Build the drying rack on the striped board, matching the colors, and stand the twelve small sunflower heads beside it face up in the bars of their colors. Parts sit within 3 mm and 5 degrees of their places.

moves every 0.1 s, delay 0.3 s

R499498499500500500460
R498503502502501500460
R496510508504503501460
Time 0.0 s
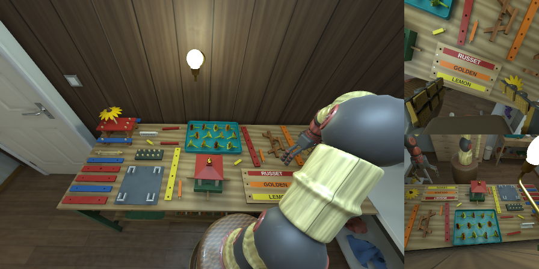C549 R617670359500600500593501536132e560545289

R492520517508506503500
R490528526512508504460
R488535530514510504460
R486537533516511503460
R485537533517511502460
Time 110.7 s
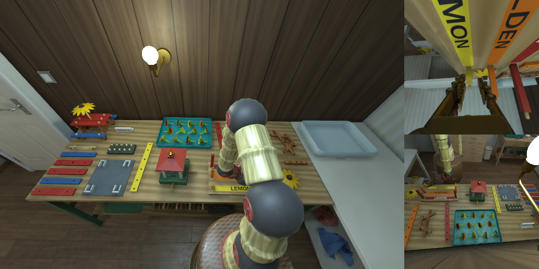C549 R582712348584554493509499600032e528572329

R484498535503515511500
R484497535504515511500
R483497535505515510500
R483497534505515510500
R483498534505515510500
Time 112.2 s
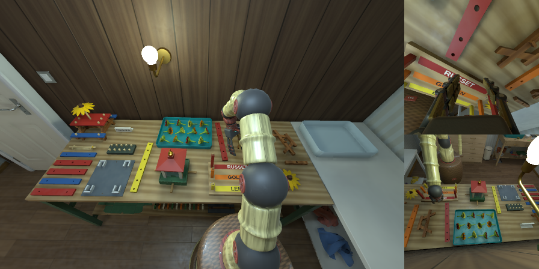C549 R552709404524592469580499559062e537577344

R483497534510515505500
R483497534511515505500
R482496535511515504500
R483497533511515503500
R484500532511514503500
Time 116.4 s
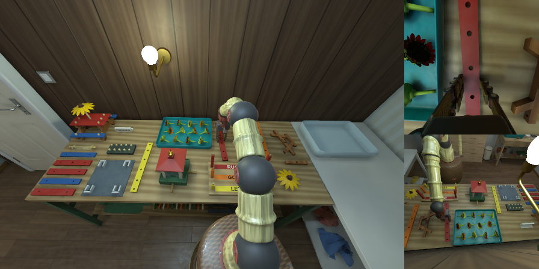C549 R534730441500600500600500508039e536597357

R505454482500489500500
R507454476500485500500
R509460472499483500500
R510465471499482500500
R510467472499481500500
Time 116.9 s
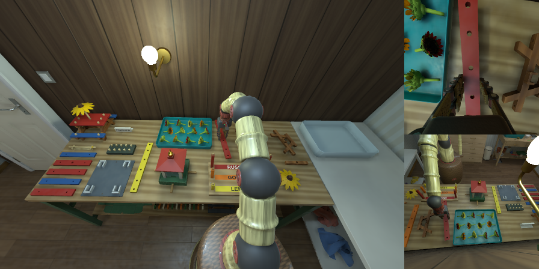C549 R535714436500600501598500520039e537581347

R510469471499481499500
R510471470499481499500
R510472470499481500500
R510474471499481500500
R510477471499481499500
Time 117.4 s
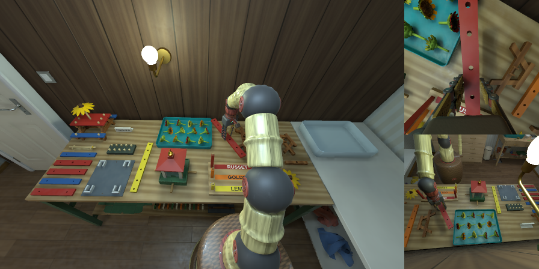C549 R541697422500600501585499552039e539565333

R510479471499481499500
R509480471499481500500
R510482471499481500500
R510484471499481500500
R510486471500481499500
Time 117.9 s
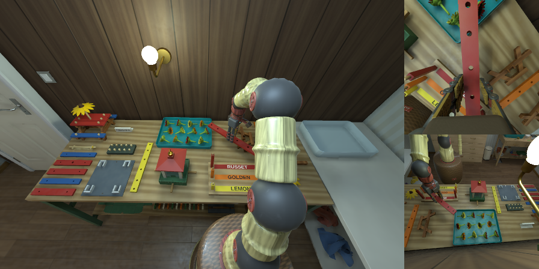C549 R546685407500600501561499579039e541554319

R510487471500481499500
R509489471499482500500
R509492472499482500500
R509495474500483499500
R507500478500486499500
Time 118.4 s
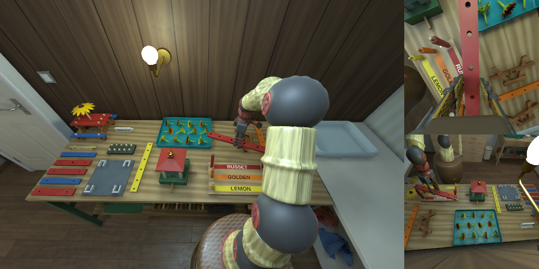C549 R552678393500600501529499596039e543547306

R505505482499489500500
R503509489499493500500
R502510495500497500500
R501507497
R500503498
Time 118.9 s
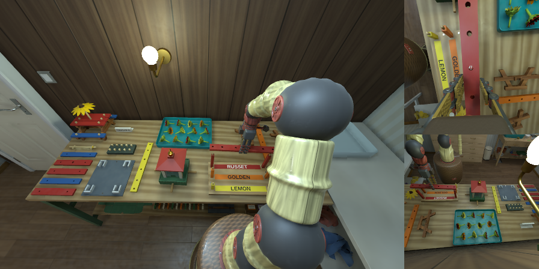C549 R556679382500600500503500600039e544544300

hold
hold
hold
hold
hold
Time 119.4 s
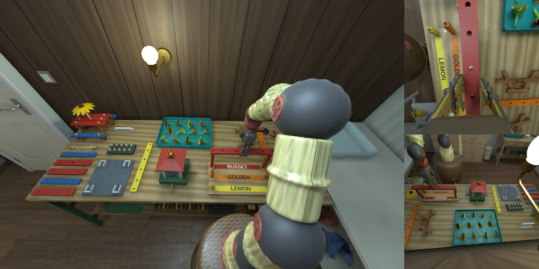C549 R556682381500600500502500600039e544545301

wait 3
R500499498
R499501498
R499503498
R499503499
R499503499500499501500
R499502499
R500503498
R500503498
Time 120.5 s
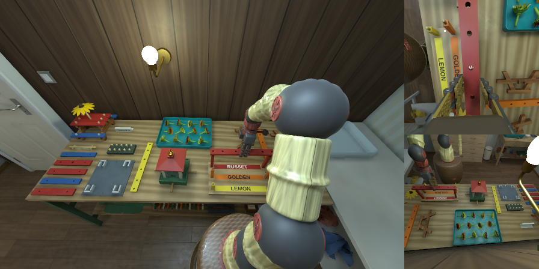C549 R556684381500600500501500600039e544546302

R499503499
R499502499
R500502499
R500503498
R500503498
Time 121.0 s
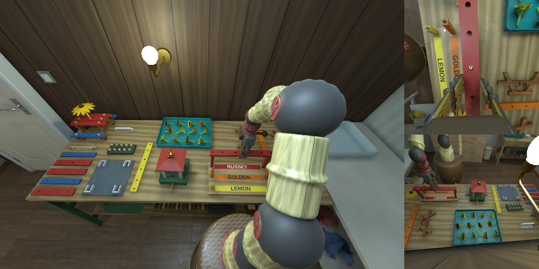C549 R556687381499600500501500600039e544547303

R499503499
R499502499
hold
hold
hold
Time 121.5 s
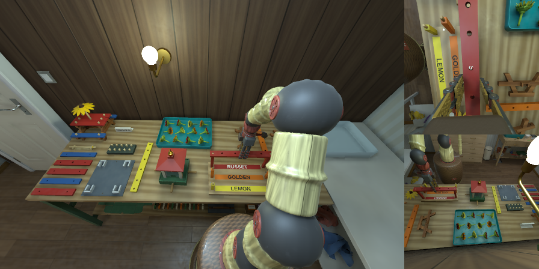C549 R556689381499600500501500600039e545548305

R500499499500500500517
hold
hold
hold
hold
hold
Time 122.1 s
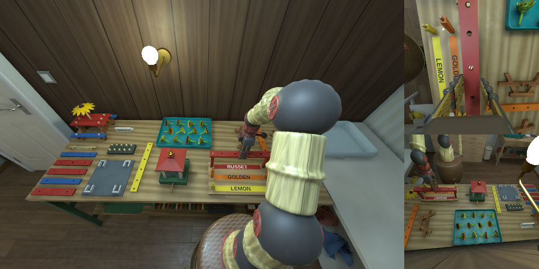C549 R556690381500600500501500600039e545548305

hold
hold
R500497499
R500490500501501500500
R502482502501502500506
